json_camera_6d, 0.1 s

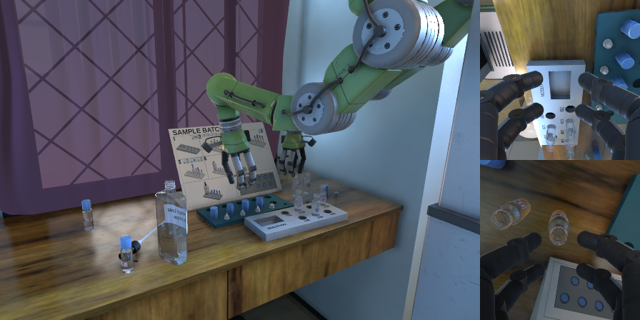R 204 43 1264, -1 97 24, -64 18 -75, 34, tips 18 -25 147, 18 25 147, -18 25 147, -18 -25 147. L 2 57 919, 18 93 33, -43 -23 87, 34, tips 18 25 147, 18 -25 147, -18 -25 146, -18 25 146. Base. Camera 1206, 1 -97 -25
{"right": {"position": [0.204, 0.043, 1.264], "rotation": [0.772, 0.160, -0.615, -0.635, 0.183, -0.750], "gripper": 0.034, "thumb": [0.018, -0.025, 0.147], "index": [0.018, 0.025, 0.147], "middle": [-0.018, 0.025, 0.147], "ring": [-0.018, -0.025, 0.147]}, "left": {"position": [0.002, 0.057, 0.919], "rotation": [-0.883, 0.297, -0.363, -0.435, -0.229, 0.871], "gripper": 0.034, "thumb": [0.018, 0.025, 0.147], "index": [0.018, -0.025, 0.147], "middle": [-0.018, -0.025, 0.146], "ring": [-0.018, 0.025, 0.146]}, "base": [0.000, 0.000, 0.000]}

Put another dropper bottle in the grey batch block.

{"right": {"position": [0.204, 0.055, 1.269], "rotation": [0.772, 0.164, -0.614, -0.636, 0.184, -0.749], "gripper": 0.027, "thumb": [0.018, -0.019, 0.147], "index": [0.018, 0.019, 0.147], "middle": [-0.018, 0.019, 0.147], "ring": [-0.018, -0.019, 0.147]}, "left": {"position": [0.002, 0.057, 0.919], "rotation": [-0.883, 0.297, -0.363, -0.435, -0.229, 0.871], "gripper": 0.033, "thumb": [0.018, 0.025, 0.146], "index": [0.018, -0.025, 0.146], "middle": [-0.018, -0.025, 0.147], "ring": [-0.018, 0.024, 0.146]}, "base": [0.000, 0.000, 0.000]}
